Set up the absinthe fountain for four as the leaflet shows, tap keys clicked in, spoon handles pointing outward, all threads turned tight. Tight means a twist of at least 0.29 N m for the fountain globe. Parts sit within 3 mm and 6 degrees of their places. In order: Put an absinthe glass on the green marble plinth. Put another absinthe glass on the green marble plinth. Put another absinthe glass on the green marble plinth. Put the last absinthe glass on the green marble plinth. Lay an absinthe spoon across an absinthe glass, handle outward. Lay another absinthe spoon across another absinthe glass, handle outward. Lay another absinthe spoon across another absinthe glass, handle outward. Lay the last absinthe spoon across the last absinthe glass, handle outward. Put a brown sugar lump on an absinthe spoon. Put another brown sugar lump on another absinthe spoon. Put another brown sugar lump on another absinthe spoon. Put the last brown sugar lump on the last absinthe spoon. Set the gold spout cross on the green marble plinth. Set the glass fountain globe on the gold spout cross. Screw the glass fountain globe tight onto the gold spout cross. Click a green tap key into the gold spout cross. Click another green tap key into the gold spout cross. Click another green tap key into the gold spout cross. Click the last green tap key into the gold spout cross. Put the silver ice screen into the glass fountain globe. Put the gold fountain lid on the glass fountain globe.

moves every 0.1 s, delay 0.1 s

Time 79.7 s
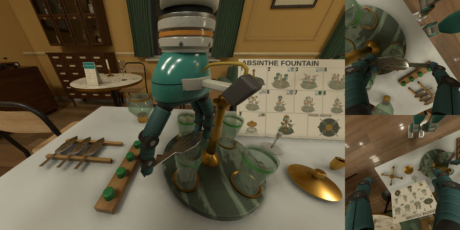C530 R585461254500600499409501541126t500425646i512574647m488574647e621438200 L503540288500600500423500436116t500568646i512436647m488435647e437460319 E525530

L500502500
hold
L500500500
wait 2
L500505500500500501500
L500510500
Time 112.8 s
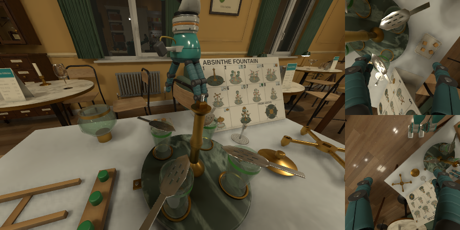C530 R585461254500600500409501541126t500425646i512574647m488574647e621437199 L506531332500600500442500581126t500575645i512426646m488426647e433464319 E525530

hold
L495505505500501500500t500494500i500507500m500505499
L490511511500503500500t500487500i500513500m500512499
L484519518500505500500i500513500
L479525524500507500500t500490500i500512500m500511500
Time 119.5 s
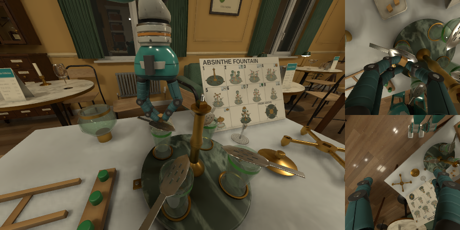C530 R585461254500600500409501541126t500425646i512574647m488574647e621437199 L491538313500600500598500481007t500515645i512488647m488495645e417465316 E525530

L500509501500494500500
L500507500
hold
hold
hold
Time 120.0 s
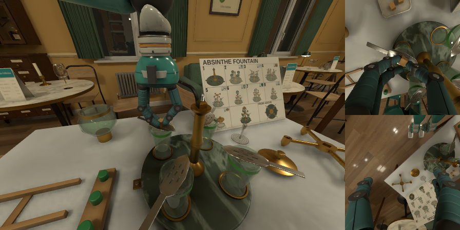C530 R585461254500600499409501541126t500425646i512574647m488574647e621437199 L491541313500600500599500486007t500515645i512488647m488495645e418467316 E525530

L500501501t500498499i500503499
Lt500499500i500501500
L500500500t500502500i500498500m500498500
L500498500t500503500i500497500m500497500
L500494501t500504500i500496500m500495500
L499491504500502500500t500508500i500492500m500487501
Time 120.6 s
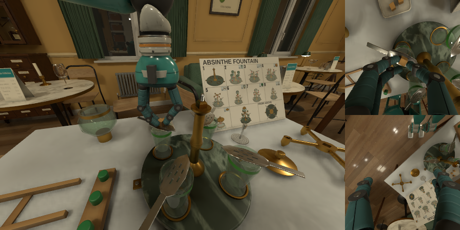C530 R585461254500600499409501541126t500425646i512574647m488574647e621437199 L491540313500600500599500486012t500518645i512485647m488492645e417466316 E525530

L497494514500508501500t500509500i500490499m500484501
L495499525500513501500t500506500m500486501
L494505537500520500500m500491501
L493511546500525499500
L492518548500526500500
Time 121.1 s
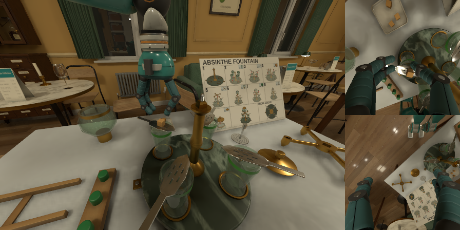C530 R585461254500600500409501541126t500425646i512574647m488574647e621437199 L488541329500600500591500458033t500526645i512476646m488476646e416466316 E525530

L492524546500525500500
L494531538501521500500
L495536529501516500500
L497535518501510500500e510515501
L499529508
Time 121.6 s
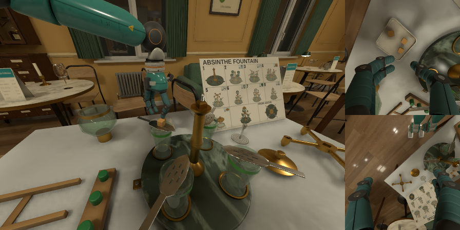C530 R585461254500600499409501541126t500425646i512574647m488574647e621437199 L485558347499600500572500430033t500526645i512475646m488475646e421475317 E525530

L500520502501501500500
L499513500500501500500
L500505500
hold
hold
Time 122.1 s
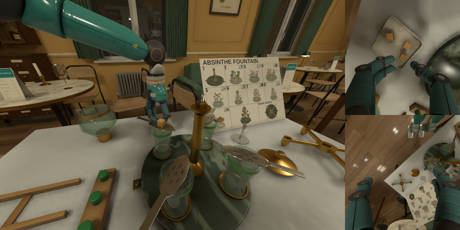C530 R585461254500600499409501541126t500425646i512574647m488574647e621437199 L485564348499600500570500429033t500526645i512475646m488475646e422478317 E525530

hold
L500500500
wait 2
L501508500500499500500t500495500i500504500m500505500
L501516500
L500517499500499500500t500495500
L500511500t500495500i500504500m500505500
L500505500t500495500i500504500m500505500
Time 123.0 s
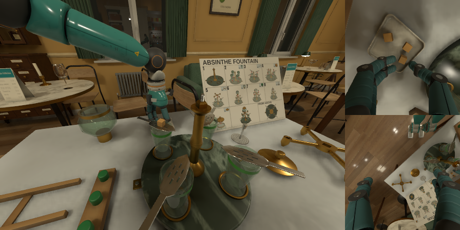C530 R585461254500600499409501541126t500425646i512574647m488574647e621437199 L485569348499600500571500430024t500521645i512479646m488480646e424482316 E525530

Lt500495500i500504500m500505500
Lt500495500i500504500m500505500
Lt500495500i500504500m500505500
Lt500495500i500504500m500505500
Lt500495500i500504500m500505500
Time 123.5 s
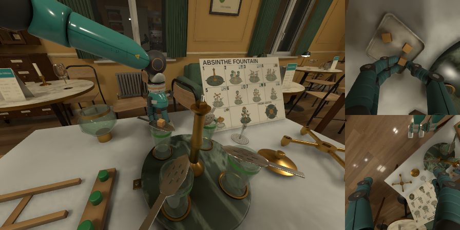C530 R585461254500600499409501541126t500425646i512574647m488574647e621438199 L485570348500600500571500430011t500514645i512484646m488487647e424482316 E525530

Lt500501500i500499500m500505500
Lt500501500m500505500
Lm500505500
L500499500t500497499i500502499m500501499
L500491500t500495498i500504499m500500499
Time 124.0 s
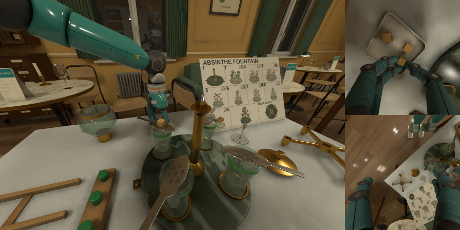C530 R585461254500600499409501541126t500425646i512574647m488574647e621437199 L485570348499600500571501430008t500513646i512483647m488494647e424482316 E525530

L500480500
L500467498t500497499
L500457496500499500500
L500450494500498500500i500504499
L499448489500498500500
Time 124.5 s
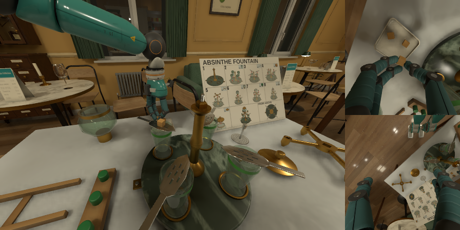C530 R585461254500600500409501541126t500425646i512574647m488574647e621437199 L485554347500600501572501431006t500511645i512484647m488493646e419472317 E525530

L499450481500496500500
L498457472499494500500
L498472461499492500500
L499488451500489500500t500497499i500504499m500501500e488488495
L502498447500488500500i500505499e495493498
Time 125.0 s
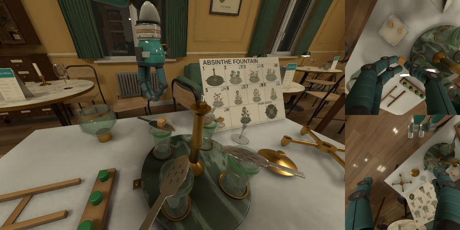C530 R585461254500600499409501541126t500425646i512574647m488574647e621437199 L484532331500600501580500439006t500512645i512484647m488493646e411461314 E525530

L506502447499488500500e502499501
L510505446499487500500e511504504
L515504448499487500500e519505506
L518505449499487500500e528507508
L519505450499488500500
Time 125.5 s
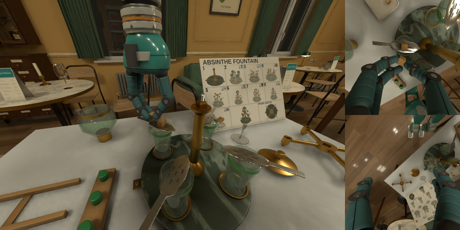C530 R585461254500600500409501541126t500425646i512574647m488574647e621437199 L489534302500600501591500460005t500511645i512484647m488494646e419462317 E525530

L520504454499489500500
L519503462500490500500
L516503470500492500500
L511503478499494500500
L507504487
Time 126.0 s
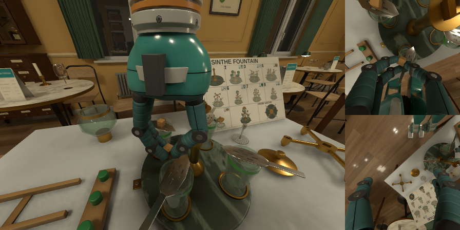C530 R585461254500600499409501541126t500425646i512574647m488574647e621437199 L499535281500600500597500476005t500511645i512484647m488494646e437467319 E525530

L503505495500498500500
L501504499500499500500
hold
hold
hold
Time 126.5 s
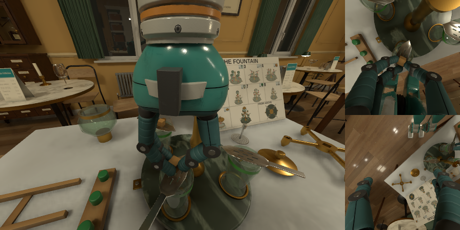C530 R585461254500600500409501541126t500425646i512574647m488574647e621437199 L500537278500600500598500479005t500511645i512484647m488494646e438469319 E525530

hold
L501504500500497500500
L502509499500494500500
L502509499
L501506500
Li500506498
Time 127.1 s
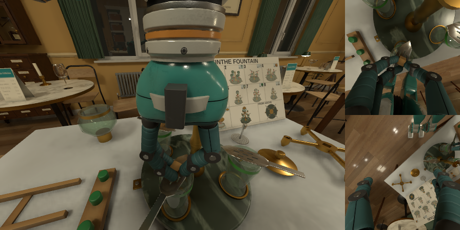C530 R585461254500600499409501541126t500425646i512574647m488574647e621437199 L501540278500600500599500484005t500511645i512484647m488494646e439471319 E525530

hold
hold
Lt500499500i500503499
L500501500t500499500i500499500
L500500500t500501500i500498500m500498500
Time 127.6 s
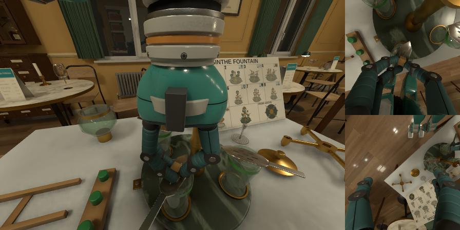C530 R585461254500600499409501541126t500425646i512574647m488574647e621437199 L501541278500600500599500484006t500512646i512484647m488494646e439471319 E525530

L500498500t500503500i500497500m500497500
L500490500t500504500i500496500m500495500
L499482501t500508500i500493500m500488501
L497473506t500512500i500491500m500484501
L494469514i500495500
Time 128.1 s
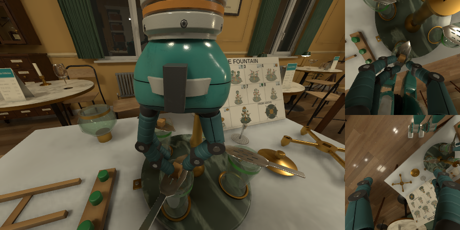C530 R585461254500600499409501541126t500425646i512574647m488574647e621437199 L500533279500600500599500484022t500520646i512477647m488484646e438467319 E525530

L489479527m500491500e473480498
L485493539
L483504546
L483510549500501500500
L485512549
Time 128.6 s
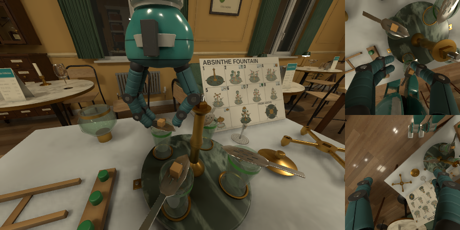C530 R585461254500600499409501541126t500425646i512574647m488574647e621437199 L493530300500600500599500484034t500526646i512474647m488475646e420462317 E525530

L487512551
L489512551
L491512552
L494512552501501500500
L497512552e507504502
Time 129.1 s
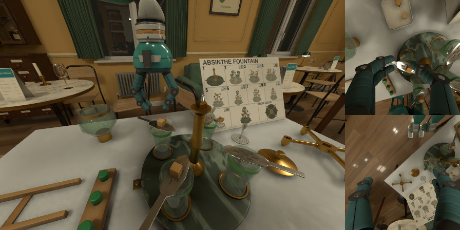C530 R585461254500600500409501541126t500425646i512574647m488574647e621437199 L487536329500600500599500483034t500526646i512474647m488475646e414465315 E525530

L500512552
L502512551
L503519548500501500500
L503525543
L503533533
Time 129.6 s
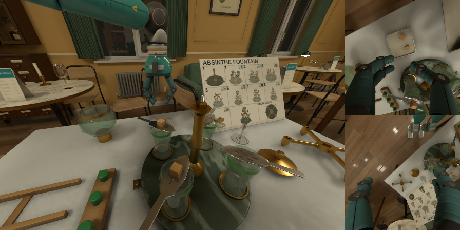C530 R585461254500600499409501541126t500425646i512574647m488574647e621438199 L487546355500600499598500482034t500526646i512474647m488475646e425472318 E525530

L503539521
L502537510
L501530504
L501520501
L500512499
